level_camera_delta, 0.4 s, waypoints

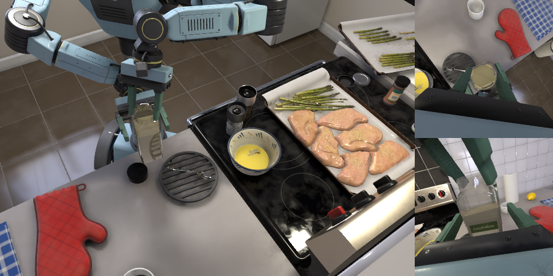R -132 698 552, 38 0 -93, -93 0 -38, 100. L -131 625 553, -11 90 -43, -97 1 26, 53. Camera 890, 3 79 61, 100 -4 0

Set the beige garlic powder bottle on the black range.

R475500560500500501500 L525495490500500500490
